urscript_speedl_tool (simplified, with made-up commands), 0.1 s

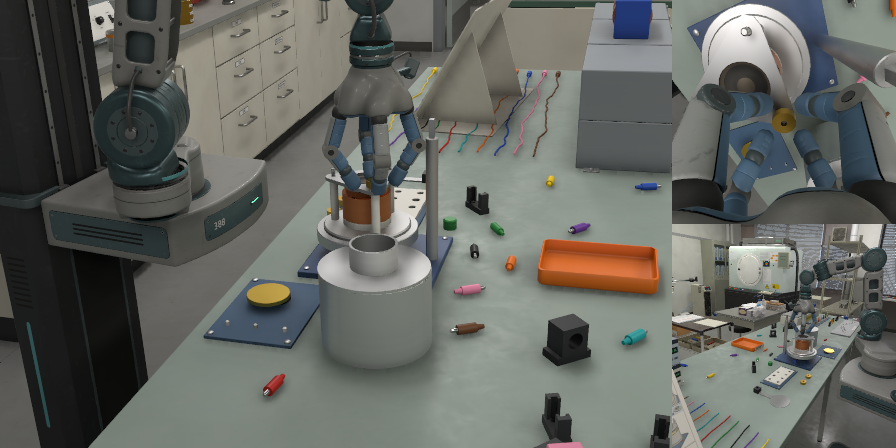R 37 418 1168, 0 100 0, 13 0 -99, 37, tips 0 -28 158, 28 0 157, 0 28 157, -29 0 158. Base. Camera 567, -2 39 92, 100 4 0

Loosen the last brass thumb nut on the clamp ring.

speedl(in_tool([-0.001, -0.002, -0.006, 0.00, -0.02, 2.24]), a=5)
rq_move(196)
set_thumb([0.000, 0.000, 0.000])
set_index([0.000, 0.000, 0.000])
set_middle([0.000, 0.000, 0.000])
set_ring([0.000, 0.000, 0.000])
set_base([0.000, 0.000, 0.00])
